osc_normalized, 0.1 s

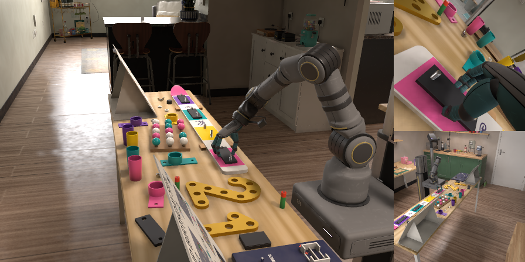R 337 -283 28, 1 0 -100, 100 1 1, 37, tips 13 14 105, 17 63 105, 4 63 105. Base. Camera 761 880 589, -25 -90 -36, -97 26 2

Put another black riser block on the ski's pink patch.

[0.000, 0.000, 0.000, 0.000, 0.000, 0.000, 0.45, 0.000, 0.000, 0.000, 0.000, 0.000, 0.000, 0.000, 0.000, 0.000, 0.000, 0.000, 0.000]
